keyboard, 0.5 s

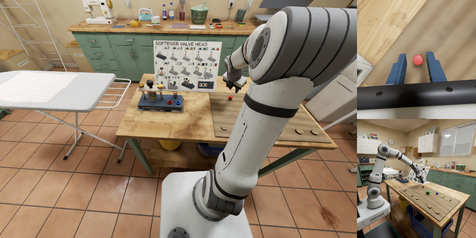R 330 436 586, 39 87 32, 64 0 -77, 33. Base. Camera 527, 0 77 63, 100 0 0

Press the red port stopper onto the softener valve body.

> d1 f16
